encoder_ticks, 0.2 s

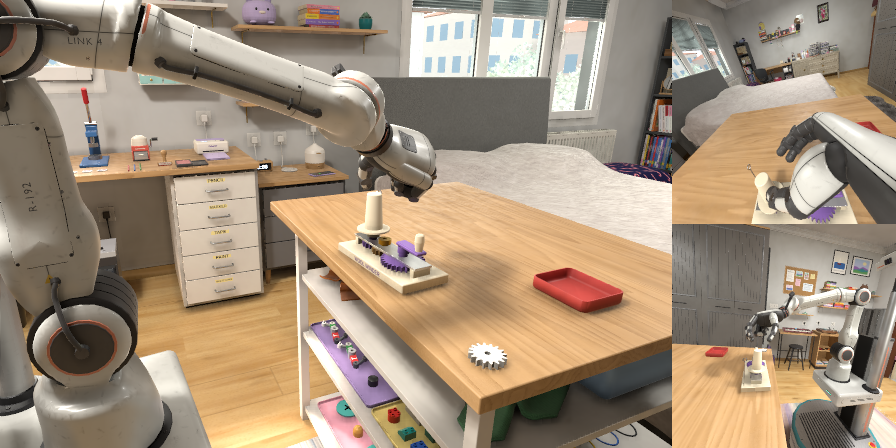R joints 7 -12 120 49 41 -24, 607 119 185, 20 71 -67, 96 -27 0, 56, tips 21 28 177, 34 105 179, 9 105 178, -14 57 94, -31 56 85. Torso joints 290. Base. Camera 89 -616 393, 46 83 -32, 88 -48 0
2124,1911,3418,2604,2512,1771,56,21,28,177,34,105,179,9,105,178,-14,57,94,-31,56,85,290,0,0,2048

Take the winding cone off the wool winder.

2106,1924,3453,2676,2466,1722,56,21,28,177,33,105,179,9,105,178,-14,57,94,-30,56,85,290,0,0,2048
